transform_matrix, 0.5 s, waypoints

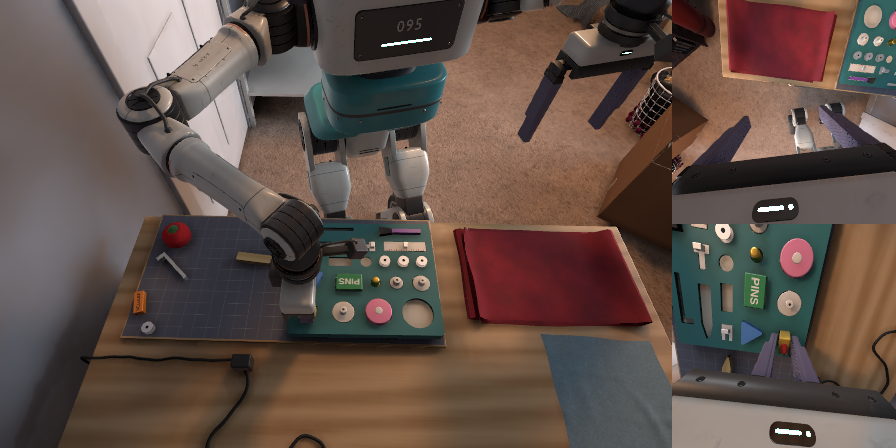R 523 -280 46, 0 0 -100, 97 -24 0, 25. L 380 213 249, 0 0 -100, 0 -100 0, 128. Camera 786 -287 702, -55 13 -83, 23 97 0
right matrix: 0.243 0.970 0.004 0.523 0.970 -0.243 0.004 -0.280 0.005 0.003 -1.000 0.046; gripper: 0.025
left matrix: 1.000 0.000 0.000 0.380 0.000 -1.000 0.000 0.213 0.000 0.000 -1.000 0.249; gripper: 0.128

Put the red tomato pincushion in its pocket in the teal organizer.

right matrix: 0.243 0.970 0.004 0.521 0.970 -0.243 0.004 -0.281 0.005 0.003 -1.000 0.110
left matrix: 1.000 0.001 -0.001 0.380 0.001 -1.000 0.000 0.213 -0.001 0.000 -1.000 0.249
